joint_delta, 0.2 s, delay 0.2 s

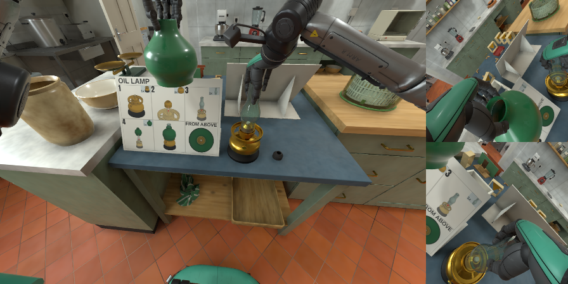R joints 96 34 -67 98 -119 89 -132, 567 -73 255, 2 -4 -100, 99 17 1, 31, tips 16 25 124, 21 69 125, 3 72 126, -12 64 122, -27 66 109. L joints 107 31 -47 74 74 -101 12, 569 159 432, 0 -1 -100, -89 45 0, 47, tips 16 -17 124, 20 -79 125, 4 -80 125, -12 -72 121, -27 -75 109. Torso joints 244. Base. Head 5 37. Camera 141 8 460, 72 7 -69, 9 -100 -1

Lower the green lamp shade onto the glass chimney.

R488506493511491490507485t502527491i499485496m501489496r500500500l500500500 L501500500500500499500485t502460486i500525495m502517495r501504499l500500500 B500500500
